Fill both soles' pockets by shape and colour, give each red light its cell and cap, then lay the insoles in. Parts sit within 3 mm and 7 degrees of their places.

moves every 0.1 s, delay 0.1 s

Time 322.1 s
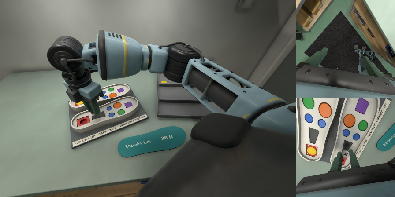C544 R444589318501600500586499449022e517547331 L369529189500600501575500566110e407499126 E459544

R482500491500503501500
R490503495
R496506498500501500500
R499509500
R500510500
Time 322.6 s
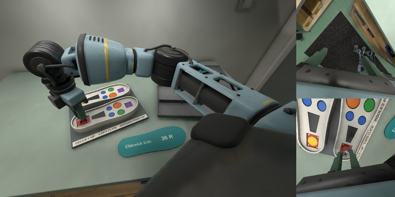C544 R437591315500600500584500445022e512547328 L369529189500600501575500566110e407499126 E459544

R501507500
hold
hold
R500500500
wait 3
R499504500
R499507500
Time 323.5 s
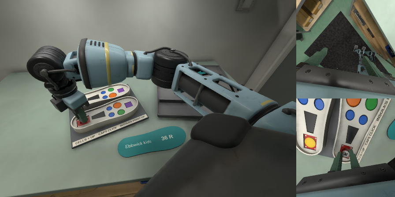C544 R437593315500600500584500445022e512549328 L369529189500600501575500566110e407499126 E459544

R500507500
R500505501
hold
R500501500500500500510
R500500500500500500506
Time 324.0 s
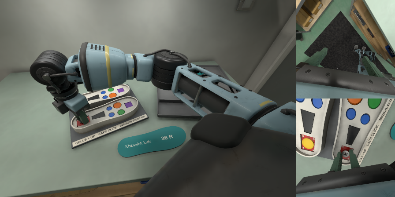C544 R436596315500600500584500445023e512550328 L369529189500600501575500566110e407499126 E459544

hold
hold
hold
R500495500
R500489501500500500513
